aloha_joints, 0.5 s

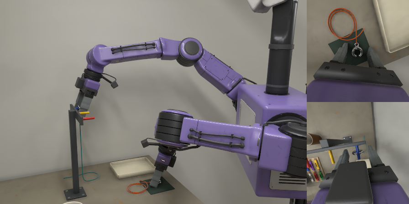R joints 133 8 27 56 -3 -72 5, 695 -160 293, 34 14 -93, 51 -86 6, 60. L joints 93 -16 69 80 54 83 73, 415 -181 18, 31 -2 -95, -7 -100 0, 60. Torso joints 710. Base. Camera 330 871 566, 9 -97 -22, -100 -9 1
[1.626, -0.281, 1.208, 1.389, 0.937, 1.456, 1.270, 0.64, 2.319, 0.140, 0.466, 0.972, -0.048, -1.257, 0.091, 0.64, 0.710, 0.000, 0.000, 0.000]

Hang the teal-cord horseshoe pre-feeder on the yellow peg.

[1.628, -0.281, 1.208, 1.389, 0.939, 1.459, 1.268, 0.25, 2.328, 0.145, 0.463, 0.991, -0.056, -1.238, 0.087, 0.00, 0.710, 0.000, 0.000, 0.000]
